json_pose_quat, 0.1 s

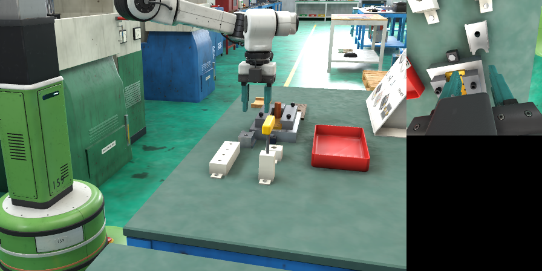R 706 -71 94, 0 0 -100, -100 -3 0, 49. Base. Camera 911 -1238 398, -28 91 -31, 96 29 -1
{"arm": {"position": [0.706, -0.071, 0.094], "rotation": [0.001, -0.716, 0.698, 0.001], "gripper": 0.049}, "base": [0.000, 0.000, 0.000]}

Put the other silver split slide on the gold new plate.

{"arm": {"position": [0.694, -0.109, 0.075], "rotation": [0.000, -0.716, 0.698, 0.000]}}
